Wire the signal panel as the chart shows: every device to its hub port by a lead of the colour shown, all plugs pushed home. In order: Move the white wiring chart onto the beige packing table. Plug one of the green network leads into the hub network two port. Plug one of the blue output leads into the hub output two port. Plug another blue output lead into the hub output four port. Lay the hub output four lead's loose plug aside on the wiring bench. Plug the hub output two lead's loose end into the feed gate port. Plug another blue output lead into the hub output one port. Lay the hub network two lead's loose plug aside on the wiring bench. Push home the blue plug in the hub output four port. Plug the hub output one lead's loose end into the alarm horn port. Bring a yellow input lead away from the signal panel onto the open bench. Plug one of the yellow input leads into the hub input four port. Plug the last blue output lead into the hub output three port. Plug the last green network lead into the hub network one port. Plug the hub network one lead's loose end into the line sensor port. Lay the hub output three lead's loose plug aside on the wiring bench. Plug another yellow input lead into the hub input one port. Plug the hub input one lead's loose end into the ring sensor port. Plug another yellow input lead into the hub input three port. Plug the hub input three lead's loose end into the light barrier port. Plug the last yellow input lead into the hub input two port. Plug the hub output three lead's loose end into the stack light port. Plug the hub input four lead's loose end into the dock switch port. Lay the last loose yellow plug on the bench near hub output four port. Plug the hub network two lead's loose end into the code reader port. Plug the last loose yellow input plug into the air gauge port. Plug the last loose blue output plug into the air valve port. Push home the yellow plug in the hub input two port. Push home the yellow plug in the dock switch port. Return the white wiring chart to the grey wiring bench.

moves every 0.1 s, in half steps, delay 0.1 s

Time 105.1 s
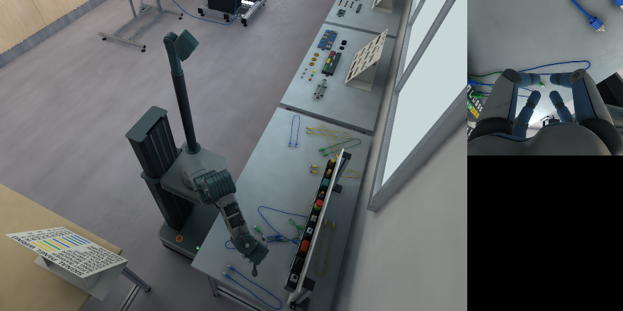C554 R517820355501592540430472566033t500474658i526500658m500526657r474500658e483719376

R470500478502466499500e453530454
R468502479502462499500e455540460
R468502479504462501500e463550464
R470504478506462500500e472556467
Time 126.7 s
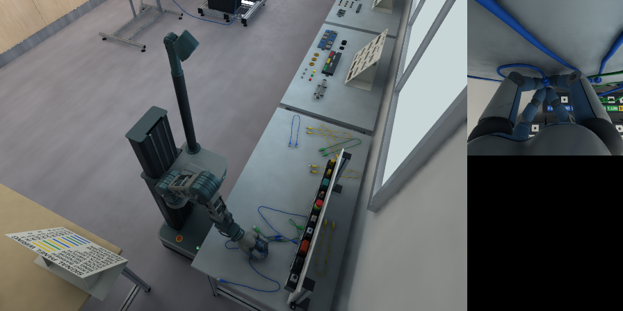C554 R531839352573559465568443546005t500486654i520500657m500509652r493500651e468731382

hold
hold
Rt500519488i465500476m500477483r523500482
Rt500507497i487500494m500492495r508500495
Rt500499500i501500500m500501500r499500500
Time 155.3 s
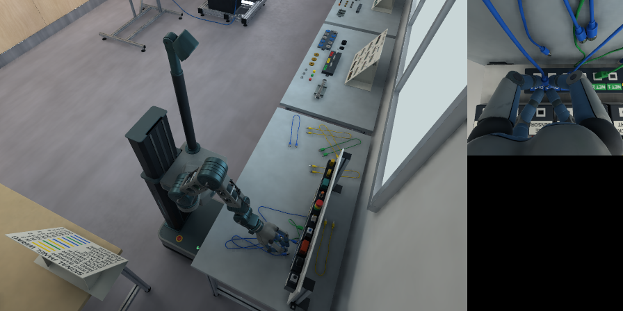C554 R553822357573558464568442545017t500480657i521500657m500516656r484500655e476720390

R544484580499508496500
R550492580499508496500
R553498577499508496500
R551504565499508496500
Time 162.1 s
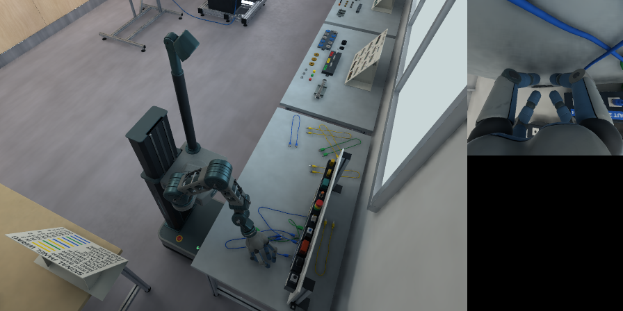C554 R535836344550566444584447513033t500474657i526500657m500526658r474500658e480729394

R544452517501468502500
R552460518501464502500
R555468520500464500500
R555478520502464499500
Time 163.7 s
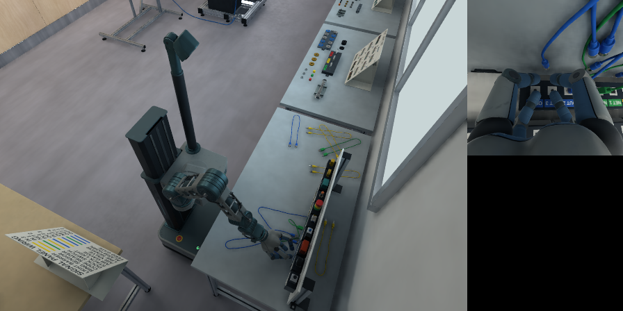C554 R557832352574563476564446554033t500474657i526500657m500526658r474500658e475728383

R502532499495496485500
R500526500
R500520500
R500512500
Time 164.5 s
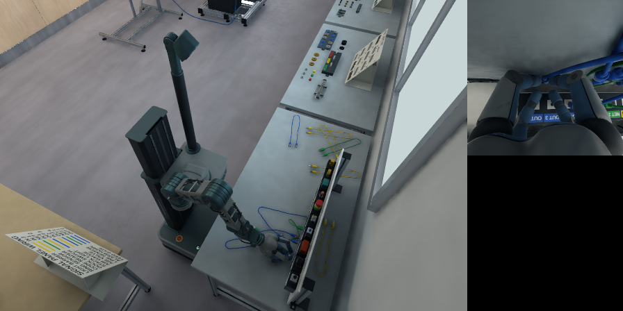C554 R558840352579556476558442557024t500479657i521500657m500522658r478500658e479737377

R496510501t500501500i498500500m500497499r503500499
Rt500504498i494500497m500494497r506500497
Rt500504498i493500497r506500497
Ri494500497m500496497
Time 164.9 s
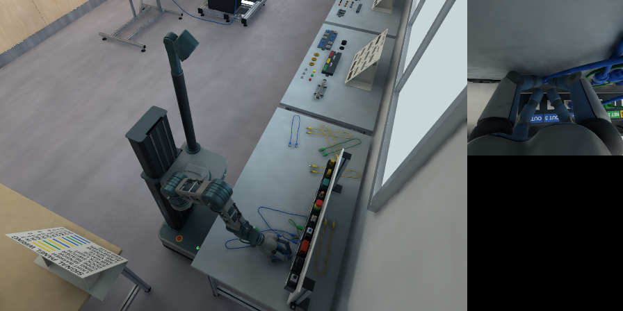C554 R557840352580556476558442557017t500481657i519500657m500517656r483500656e479738377

hold
Rr501500499
hold
hold
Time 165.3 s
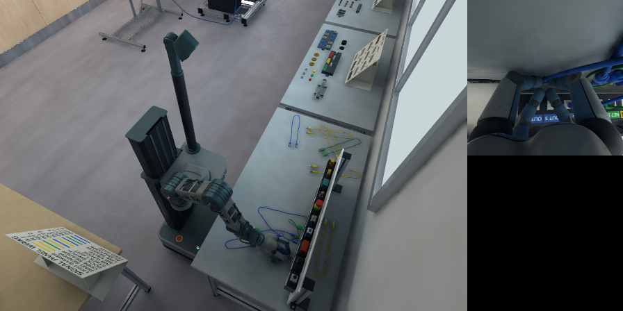C554 R558840352580556476558442557014t500481657i519500656m500513654r487500654e479738377

hold
R498500501
R498490501
R497474505502502499500
R496460512501504496500t500501499i497500498m500503501r497500501
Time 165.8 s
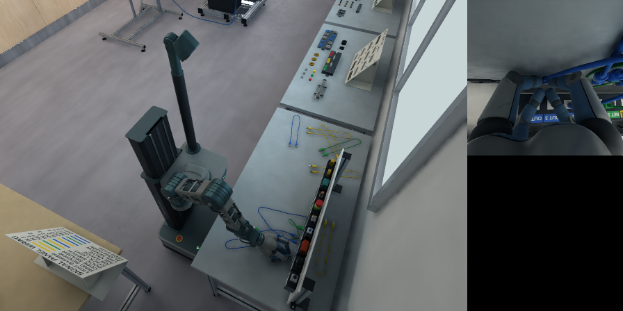C554 R557840352579556476558442557014t500480657i519500657m500513654r487500654e479737377

R493446530497506492500i498500499e478462543
R489438548497512491500r497500501
R485438568496516487500m500502501r498500501
R485444583495518485500
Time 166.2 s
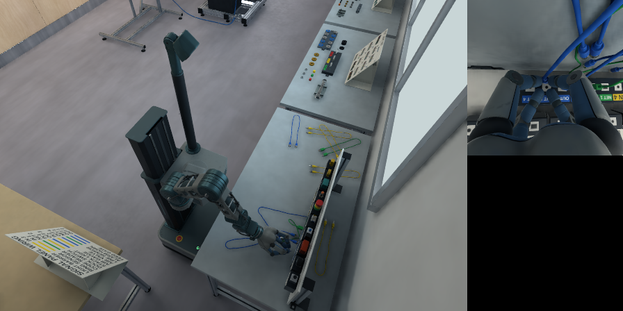C554 R555829357581552472558439554017t500480657i520500657m500516655r484500655e475729386

R489450592494518483500i496500498m500500501r500500501
R499452597494520481500t500503499i495500498m500499500r501500500e504524638
R521470594491524480500m500498499r502500499e519550633
R544488582491524478500t500504499i494500498m500497499r503500499e541570617
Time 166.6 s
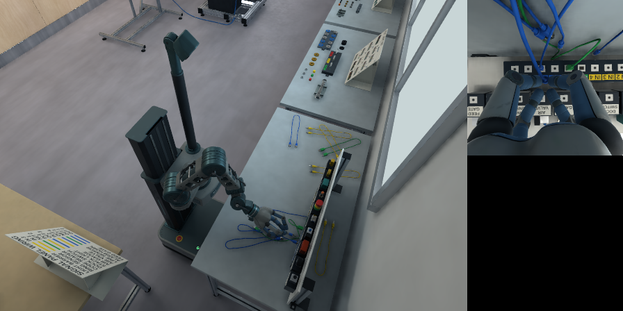C554 R553818376582542461557435549018t500480657i520500656m500516655r483500656e476727411

R560512548494516483500r502500499e564570572
R569528511497508491500e574556526
R561532488t500502499i495500498m500501500r499500500e564546502
R542524488t500503499i494500498m500501500r500500499
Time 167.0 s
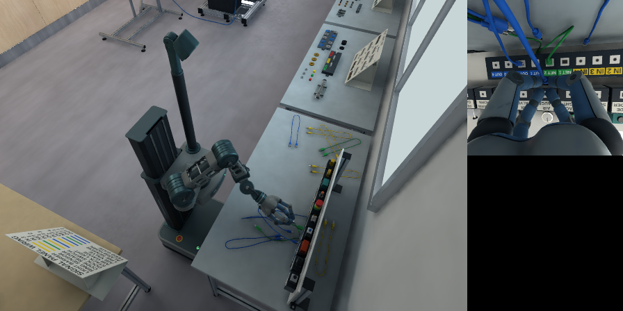C554 R565819386581532450555430545014t500480657i520500657m500514654r486500655e487739426

R521512493m500500499
Rt500502499i495500498m500501500r499500500
R502502499t500501499i497500498m500502501r497500501
hold
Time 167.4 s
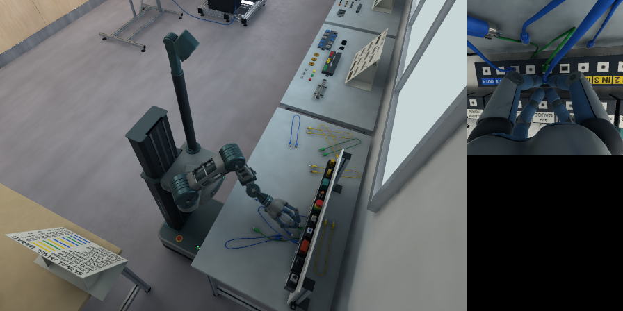C554 R570822385581531450555430545015t500480657i520500657m500514654r486500654e493743425

Rr498500501
Ri497500499
hold
hold
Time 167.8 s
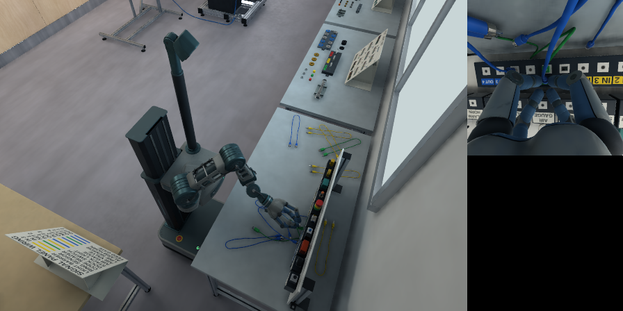C554 R571822385581531450555430545018t500480657i520500657m500516655r483500655e493743425

R501504497499492503500
R505510496496484506500
R505510496497486505500
R502506499i497500499m500501501
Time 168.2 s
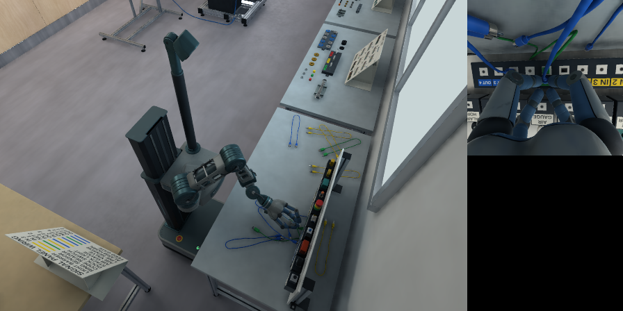C554 R571823384583532454554432550018t500480657i520500657m500516655r483500655e494742423

R500504500t500501500r499500501
R499506498i498500499m500501501
R501506497m500501500
R502506499
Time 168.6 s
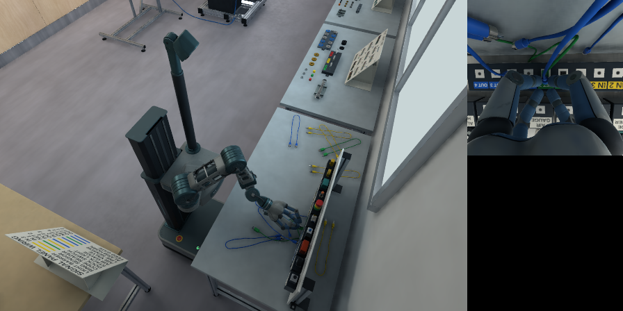C554 R571824384584533456553432551019t500480657i520500657m500517656r482500656e495743422

R502506499
hold
Ri499500500
hold
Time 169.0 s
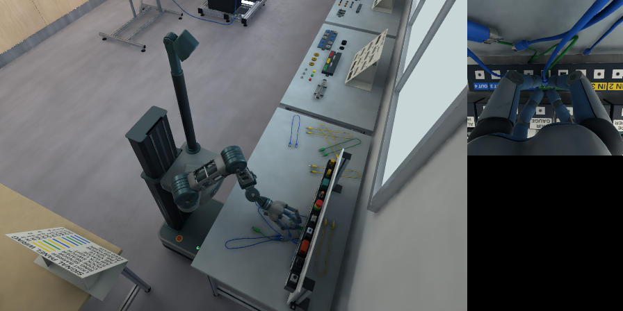C554 R571825384584533456553432551019t500480657i519500656m500518656r482500656e495743422

hold
R503504497m500501500r499500500
R503506497i499500500m500501501
R503508497i500499500
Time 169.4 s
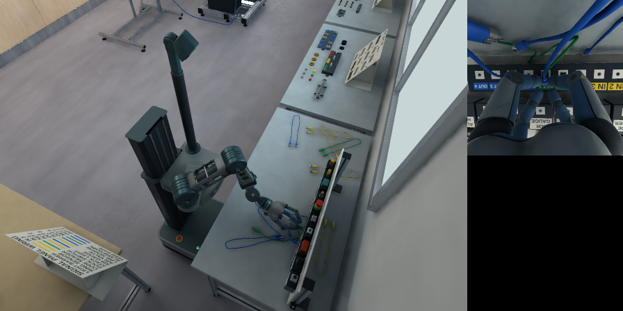C554 R572825384584533456553432551020t500480657i520500657m500518656r481500656e495743422

hold
R503506497
Rt500501500
Rt500500501m500501500
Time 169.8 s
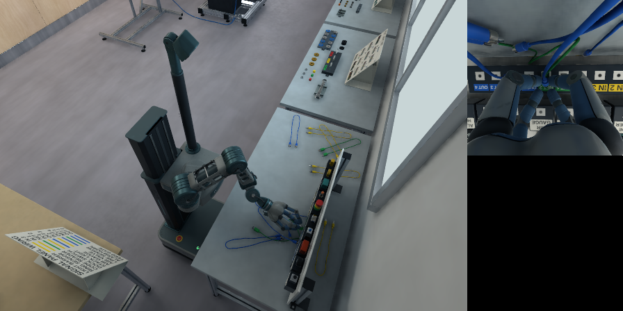C554 R572826384584533456553433551020t500480657i521500657m500519657r481500656e495744422

Rt500501500
Rt500500499
Rt500500499i499500500m500499500
Rt500499500i501500500m500501500r499500500
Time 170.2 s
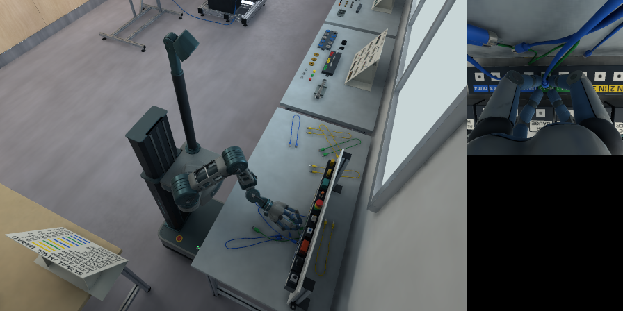C554 R572826384584533456553432551022t500479657i521500657m500520657r481500656e495744422

R498498501
R496496501t500499500m500498500r502500501
Rt500499500
R498498501
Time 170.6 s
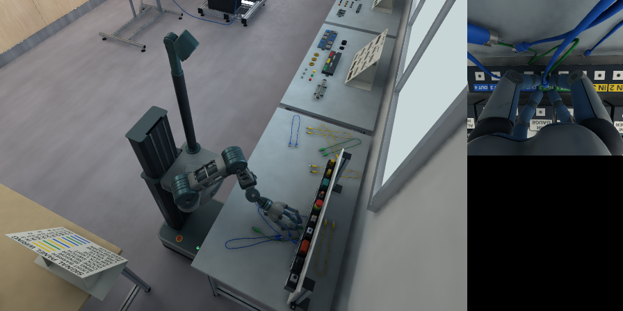C554 R572826384584533456553432551022t500478657i522500657m500519657r481500657e495744422

Rt500503499i496500499m500498499r501500499
Rt500504499m500498499r501500499
Ri495500499
Rr501500499
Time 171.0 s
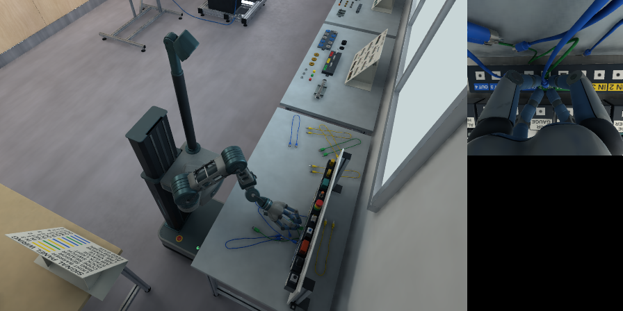C554 R571825384584533456553432551018t500479657i520500657m500517656r483500656e495743422

Ri496500498
hold
hold
R504498499
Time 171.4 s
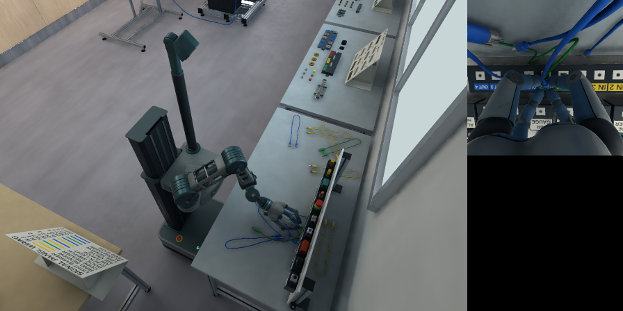C554 R571825384584533456553432551018t500479657i520500657m500516656r484500655e495743422

R506496498i498500499
Rt500501500i499500500
Rt500499500i501500500m500501500r499500500
Rt500497500i503500500m500503500r497500500
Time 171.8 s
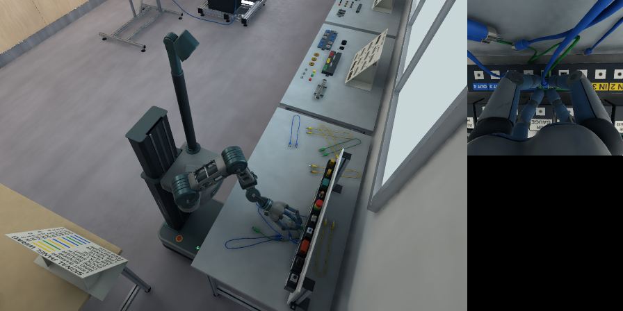C554 R572825384584533456553432551018t500479657i520500657m500516656r484500655e495743422

hold
hold
Rt500504500i496500500m500499501r500500502
Ri497500500
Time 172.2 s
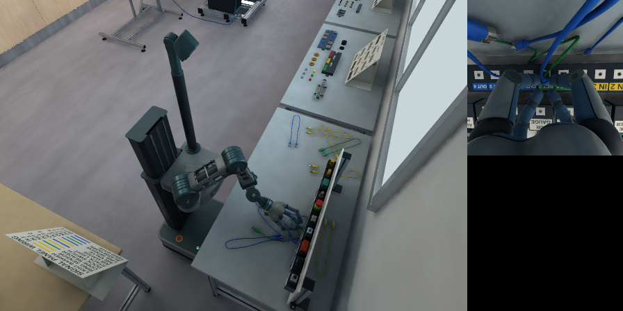C554 R572825384584533456553432551024t500476657i523500657m500519656r481500655e495743422

R498500501t500505500i496500500m500498501
Rt500501499i498500499m500499499r500500499
R498500501t500501499i496500498m500498499r502500499
Rt500503498i493500497m500496498r504500498
